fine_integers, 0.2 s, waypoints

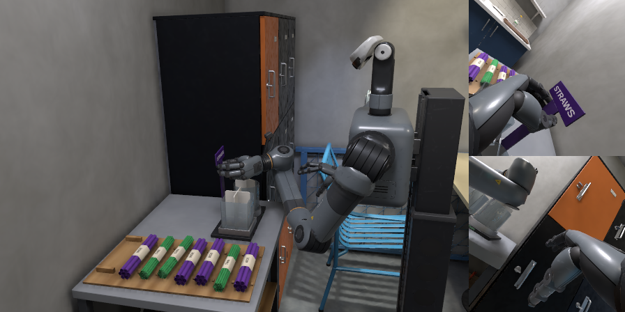R 292 -272 62, 78 1 -62, 62 0 78, 96, tips 17 -13 122, 29 106 123, 6 107 125, -18 107 121. L 546 40 217, 99 8 -9, 8 -99 5, 26, tips 17 -24 124, 25 -66 125, 6 -67 124, -14 -43 56. Base. Camera 74 1252 663, 32 -90 -30, -95 -32 -4
29191,-27152,6151,16788,16933,8274,9600,1685,-1273,12193,2906,10597,12349,560,10701,12461,-1797,10680,12108,54616,4046,21712,-23037,-1554,-21049,2557,1745,-2442,12381,2528,-6646,12484,560,-6650,12430,-1360,-4321,5617,0,0,0

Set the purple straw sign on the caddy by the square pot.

29183,-27133,6189,16783,16931,8274,9600,1682,-1266,12195,2905,10593,12351,560,10697,12462,-1797,10676,12109,54295,3318,20486,-22785,-1233,-21028,1074,1792,-3494,12169,2524,-6103,12362,560,-6180,12259,-1344,-4277,5655,-8,0,1
